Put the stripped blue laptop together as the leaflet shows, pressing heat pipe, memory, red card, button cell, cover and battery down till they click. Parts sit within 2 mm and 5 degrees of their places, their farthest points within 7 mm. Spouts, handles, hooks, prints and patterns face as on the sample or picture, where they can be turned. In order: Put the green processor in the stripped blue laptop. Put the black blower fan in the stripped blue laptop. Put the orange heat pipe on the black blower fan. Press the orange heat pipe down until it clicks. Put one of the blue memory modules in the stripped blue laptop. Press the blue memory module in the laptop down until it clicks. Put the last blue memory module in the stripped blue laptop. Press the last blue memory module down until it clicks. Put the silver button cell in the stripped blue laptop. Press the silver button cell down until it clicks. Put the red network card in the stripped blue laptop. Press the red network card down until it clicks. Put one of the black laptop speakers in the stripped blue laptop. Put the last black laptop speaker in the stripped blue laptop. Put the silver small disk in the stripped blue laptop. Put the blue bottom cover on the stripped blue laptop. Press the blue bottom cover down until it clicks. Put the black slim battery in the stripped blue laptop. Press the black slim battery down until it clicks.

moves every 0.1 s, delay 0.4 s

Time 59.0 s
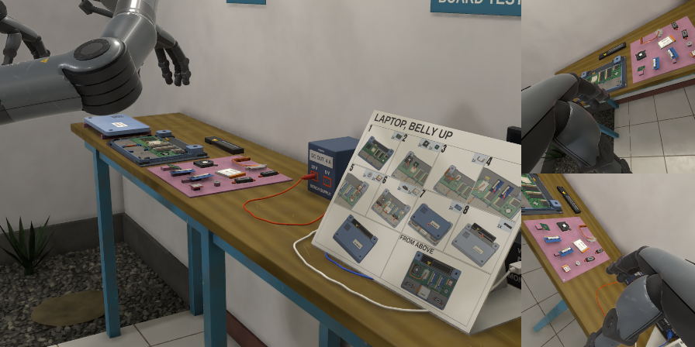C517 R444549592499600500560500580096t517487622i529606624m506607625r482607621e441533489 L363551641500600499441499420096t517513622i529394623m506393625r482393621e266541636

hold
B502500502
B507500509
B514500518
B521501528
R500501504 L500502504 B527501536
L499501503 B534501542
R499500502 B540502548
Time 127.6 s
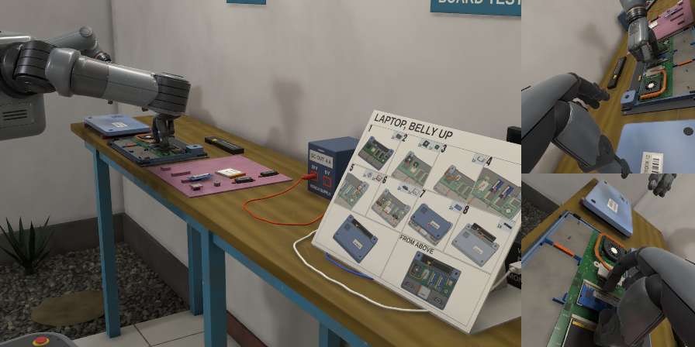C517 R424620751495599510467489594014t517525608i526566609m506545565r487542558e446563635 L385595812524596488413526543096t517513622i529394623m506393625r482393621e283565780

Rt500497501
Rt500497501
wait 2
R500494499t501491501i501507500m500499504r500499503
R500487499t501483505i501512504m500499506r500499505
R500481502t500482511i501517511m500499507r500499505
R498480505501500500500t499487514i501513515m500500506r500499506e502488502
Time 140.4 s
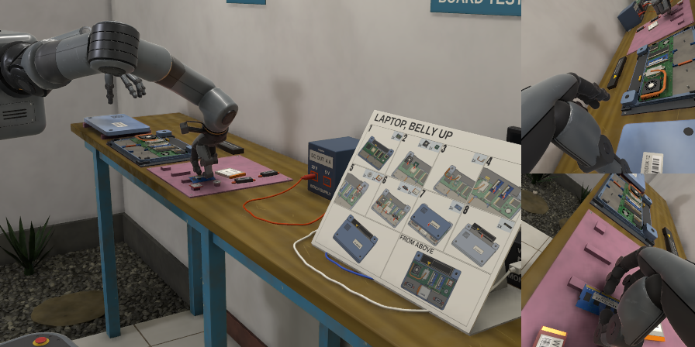C517 R463621665501600501467499594014t517524608i526564609m506544573r487540564e427531579 L385595812524596488413526543096t517513622i529394623m506393625r482393621e283564780

Rt500501500
R500498500t500494500i500506500
R500494500i501507500
R500490500
R499489500
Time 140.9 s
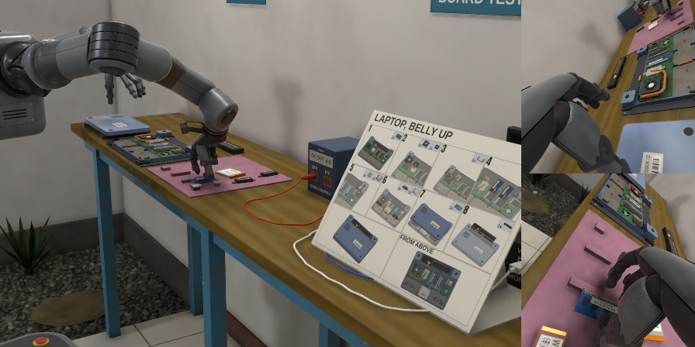C517 R463621665501600501467499594020t517521608i526571609m506544575r487540567e427531579 L385595812524596488413526543096t517513622i529394623m506393625r482393621e283564780

R499492500
hold
hold
hold
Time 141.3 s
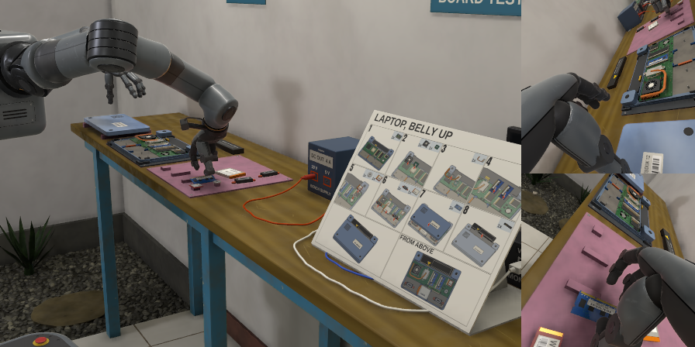C517 R463618665501600501467499594029t517515608i527578609m506544575r487540567e427530579 L385595812524596488413526543096t517513622i529394623m506393625r482393621e283564780

R501499500t500494507i500505507
R503497500t500490513i501511515
R505495499t500485515i501515515
R505493498499499501500t500484510i501516509
R506493497t500482502i501511502
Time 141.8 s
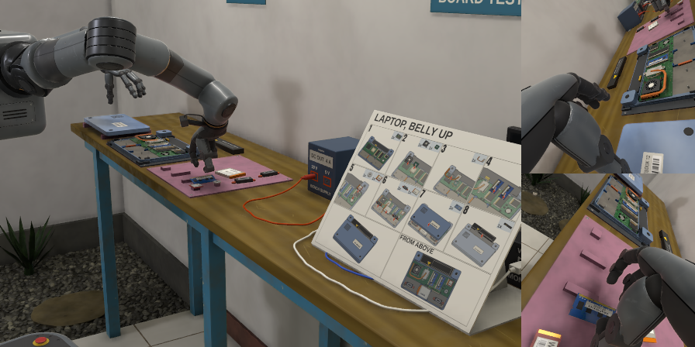C517 R463616665501600501467499594031t517514609i527579610m506544575r487540567e426529579 L385595812524596488413526543096t517513622i529394623m506393625r482393621e283564780

R506494498i501510499
R504495498
R503496499500499501500
hold
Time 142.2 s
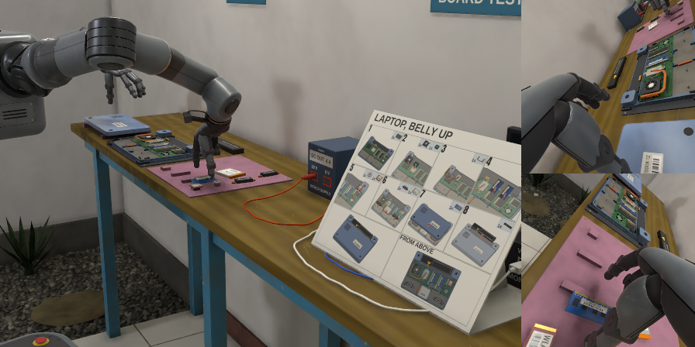C517 R466614664500600500466500594060t517495624i528599625m506544575r487540567e426529579 L385595812524596488413526543096t517513622i529394623m506393625r482393621e283564780

hold
hold
R495500506501501501500
R490500514503501502500
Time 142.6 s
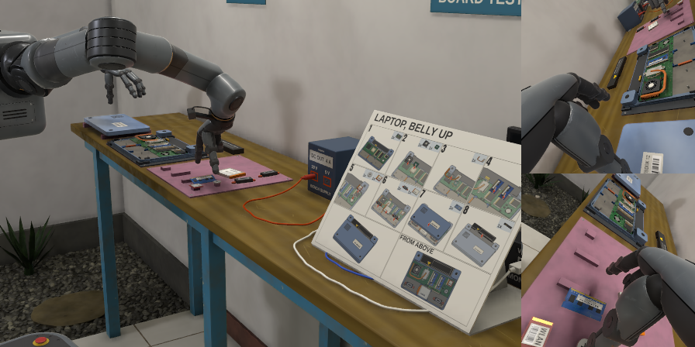C517 R467612664499600500465499594070t517488622i529605624m506544575r487540567e427529579 L385595812524596488413526543096t517513622i529394623m506393625r482393621e283564780

R486500521505500502500
R484501524506500503500
R486505520505500503500
R491510513503500502500
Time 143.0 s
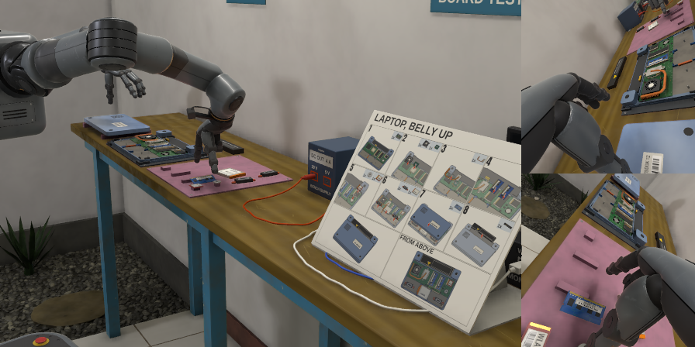C517 R466612666498600502466498594070t517488622i529605624m506544575r487540567e427530579 L385595812524596488413526543096t517513622i529394623m506393625r482393621e283564780

R495512506
R499510501
R500508500
R501506500
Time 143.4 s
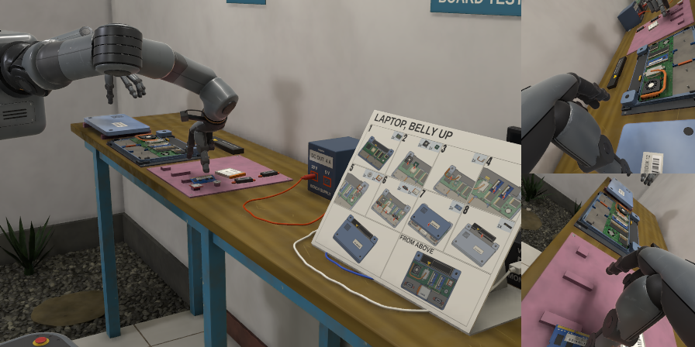C517 R460614675495599509466490593070t517488622i529605624m506544575r487540567e429533581 L385595812524596488413526543096t517513622i529394623m506393625r482393621e283564780

R503505501
R505504501
R508504501
R510504502t499500500
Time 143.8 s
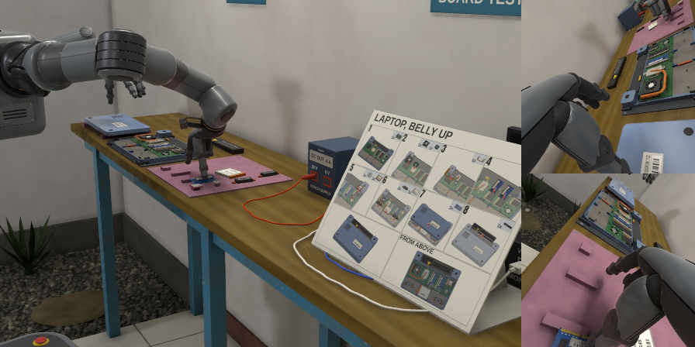C517 R459618676494599510466489593070t517488622i529605624m506544575r487540567e430536582 L385595812524596488413526543096t517513622i529394623m506393625r482393621e283564780

R509502502
R509501502t499501500
R508501502501500500500
R508501501t499502501
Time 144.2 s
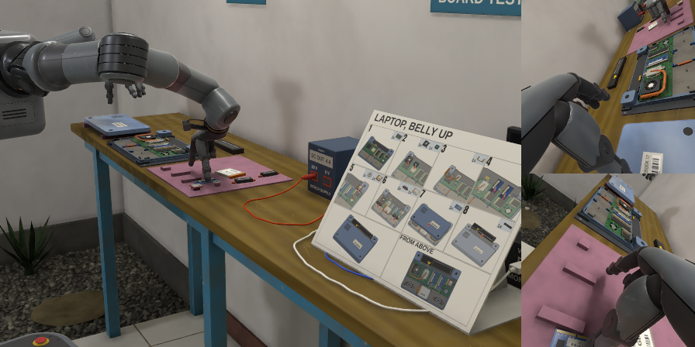C517 R462619676494599509466490593071t517486622i529605624m506544575r487540567e431537583 L385595812524596488413526543096t517513622i529394623m506393625r482393621e283564780

R505501501
Rt500503501
hold
hold
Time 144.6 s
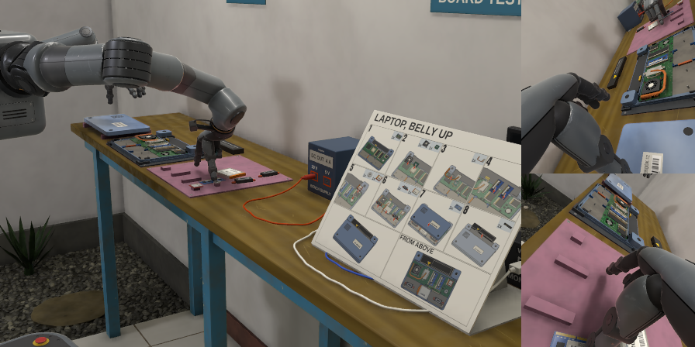C517 R465619677494599509466489593072t517486621i529605624m506544575r487540567e433539584 L385595812524596488413526543096t517513622i529394623m506393625r482393621e283564780

hold
hold
hold
hold
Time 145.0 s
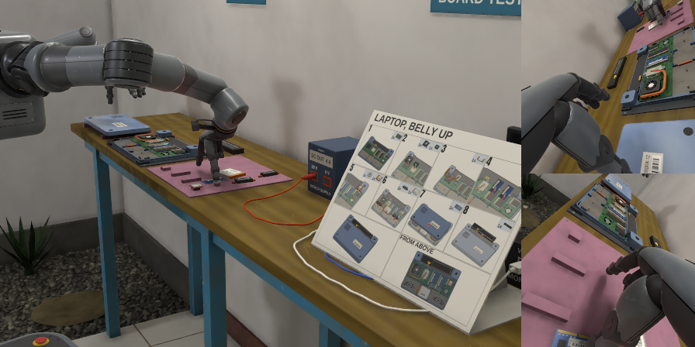C517 R466619678495599509466489593071t517487622i529605624m506544575r487540567e433540584 L385595812524596488413526543096t517513622i529394623m506393625r482393621e283564780

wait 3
Rt501502501
hold
hold
R500499500
R500495499
R500493500
R500492500t500499500
hold
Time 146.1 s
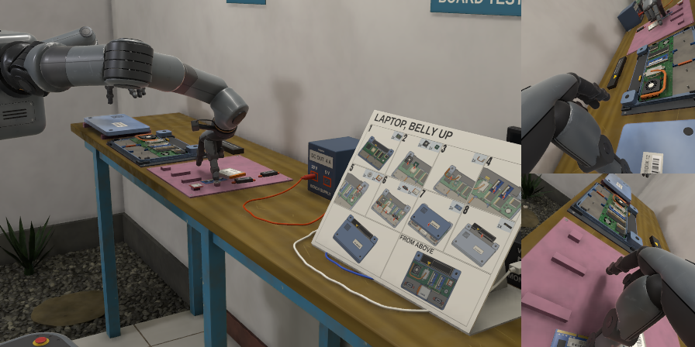C517 R466619678495599509466489593071t517487622i529605624m506544575r487540567e433540584 L385595812524596488413526543096t517513622i529394623m506393625r482393621e283564780

hold
R500500500
hold
Rt500505502i500498501
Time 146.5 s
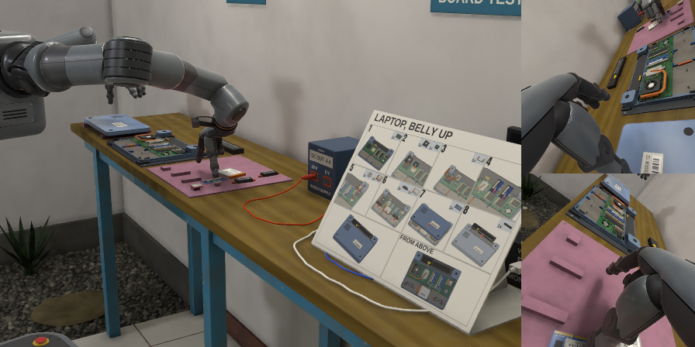C517 R466616677494599510466489593070t517488622i529605624m506544575r487540567e433539584 L385595812524596488413526543096t517513622i529394623m506393625r482393621e283564780

R500500499t499511501i499492501
R501500498t500513501i499489501
R503500496499500500500t500511499i499489500
R503501494498499499500t500510495i499489495
R504502493t500512487i499488489
R504502492498499499500t500512486i499487485
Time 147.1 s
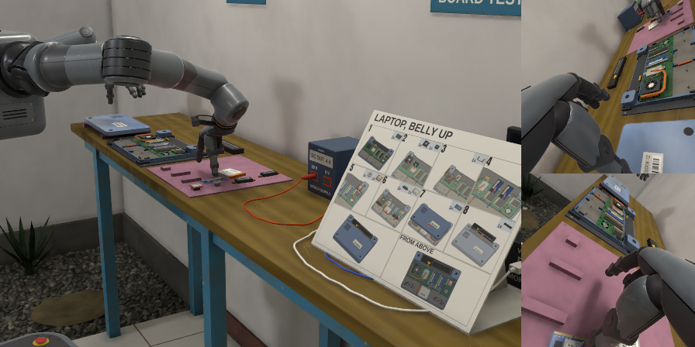C517 R466616677494599510466489593060t517495624i528600625m506544575r487540567e433539584 L385595812524596488413526543096t517513622i529394623m506393625r482393621e283564780

R505501492498499499500t500510489i499489489
R505501492498499499500t500509495i499490494
R506502491498499498500t500501500i500499500m500500499r500500499
R506502491498499498500t500503499i500498499m500500501r500500501
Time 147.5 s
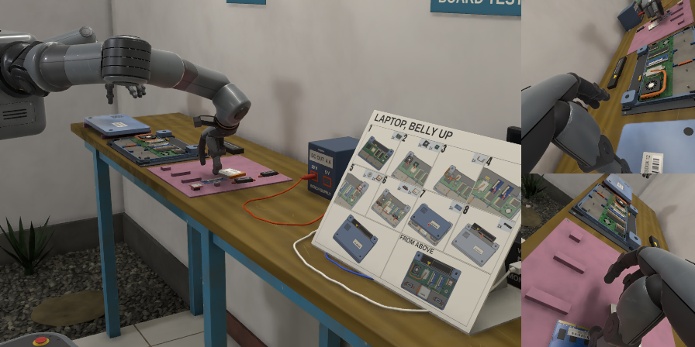C517 R468617674495600507465492593034t517512613i527581615m506544575r487540567e432538583 L385595812524596488413526543096t517513622i529394623m506393625r482393621e283564780

R505501491498498499500t500501499i500498499m500499500r500499500
R505501492498498499500t500505498i499495498m500500498r500500498
R505502492498499499500t500501500i500499500m500501500r500500499
R505502492498499499500t500501500i500498500m500500499
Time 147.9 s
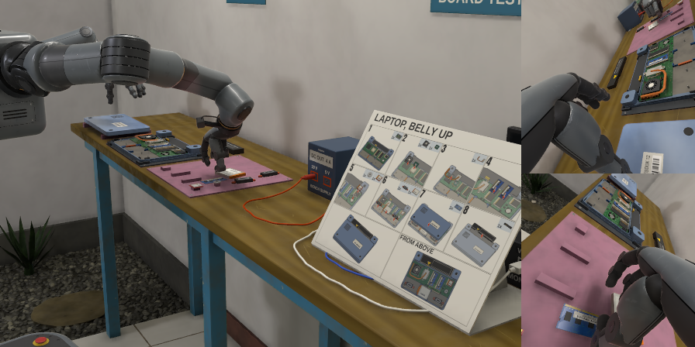C517 R471618670498600504463495593025t517518609i526574610m506544574r487540566e432538583 L385595812524596488413526543096t517513622i529394623m506393625r482393621e283564780

R504501493498499499500i500500501m500500501r500500502
R503501494i500498500r500500501
R502501496499500499500i500501500m500500501
R501500497
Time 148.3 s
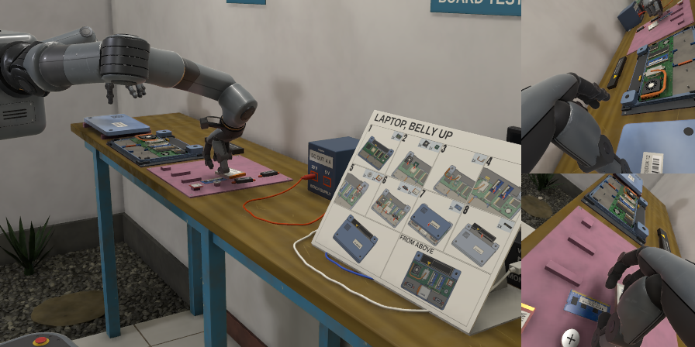C517 R473618667499600502461498592020t517521608i526571609m506544574r487540565e432538583 L385595812524596488413526543096t517513622i529394623m506393625r482393621e283564780

Ri500501500
R500500500
hold
hold
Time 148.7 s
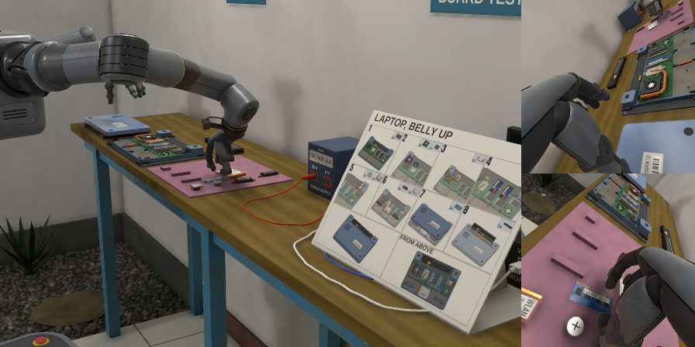C517 R474619664500600500461500592019t517521608i526571609m506544575r487540567e431537583 L385595812524596488413526543096t517513622i529394623m506393625r482393621e283564780

R498506504501499499500
R497512507503499499500
R498514506503500499500e503504503
R499512503
R499506501
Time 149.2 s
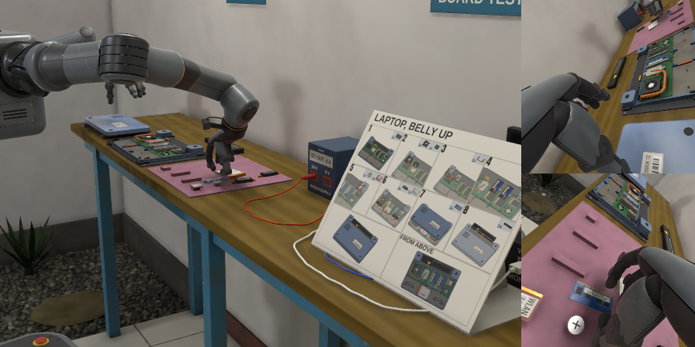C517 R474619664500600500461500592020t517521608i526571609m506544575r487540567e431537583 L385595812524596488413526543096t517513622i529394623m506393625r482393621e283564780

hold
R500501500
hold
Rt500503500i500498500
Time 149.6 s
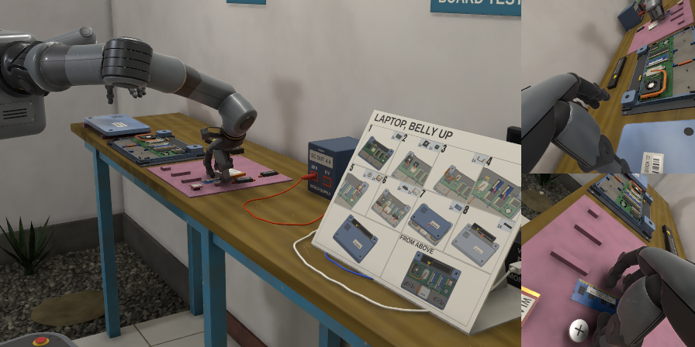C517 R473624667502600503460498592020t517521607i526571609m506544575r487540567e433539584 L385595812524597488413526543096t517513622i529394623m506393625r482393621e283564779

Rt500505500i500495500
hold
Ri500496500
Ri500496500
Rt500502500i500496500
Rt500498500i500499500
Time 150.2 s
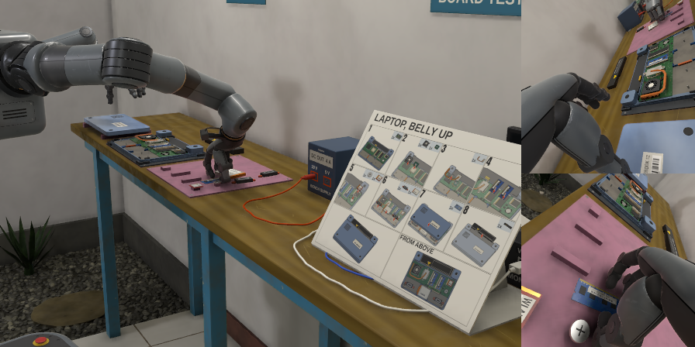C517 R473625667502600503460498592017t517523607i526569609m506544575r487540567e433539584 L385595812524596488413526543096t517513622i529394623m506393625r482393621e283564779

Rt500501499i500498499m500500498r500500498
Rt500502499m500500497r500500497
Rt501504499i500497499
Ri500496499m500500497r500500497
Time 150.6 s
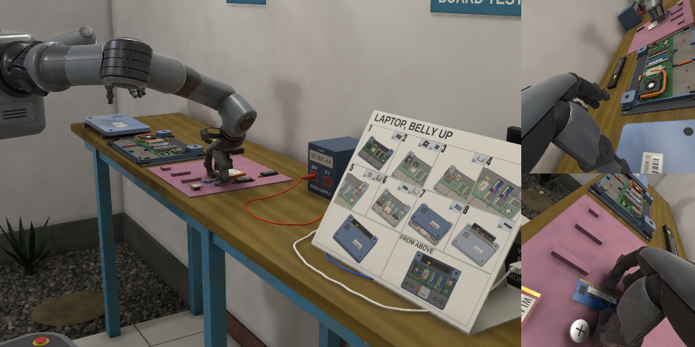C517 R473625667502600503460498592012t517526607i526565609m506544575r487540567e433539584 L385595812524596488413526543096t517513622i529394623m506393625r482393621e283564780

Rm500500497r500500497
Rt500503499m500500497
R500500500m500500497r500500497
R500493500
R500485500m500500497r500501498
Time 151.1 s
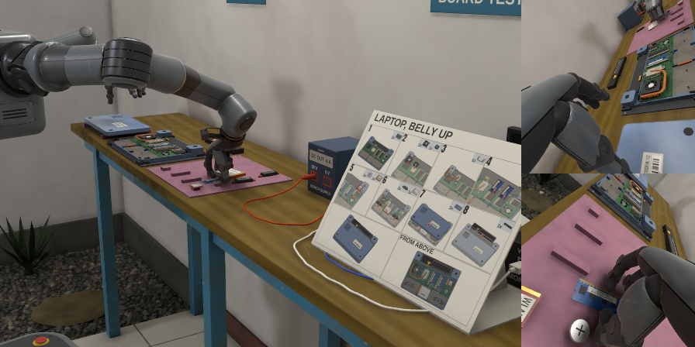C517 R473625667502600503460498592012t517526607i526565609m506544571r487540563e433539584 L385595812524596488413526543096t517513622i529394623m506393625r482393621e283564780

R499477503
R496474506
R492474513500501501500m500501499r500501499
R488476522
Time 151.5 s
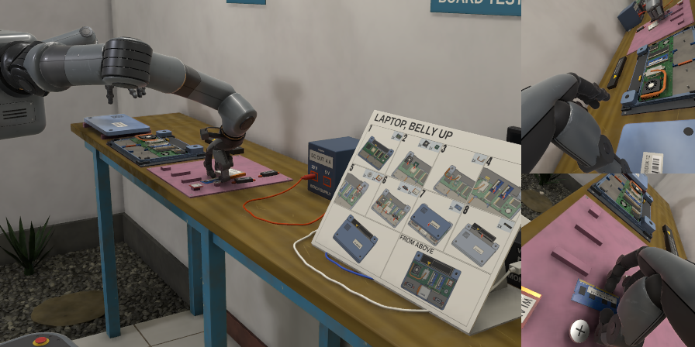C517 R473624667502600503460498592011t517526608i526565609m506544568r487540560e432539583 L385595812524597488413526543096t517513622i529394623m506393625r482393621e283564780

R483483531501501501500
R478490538501501502500
R476495543501502502500
R474498546502502501500e513510518
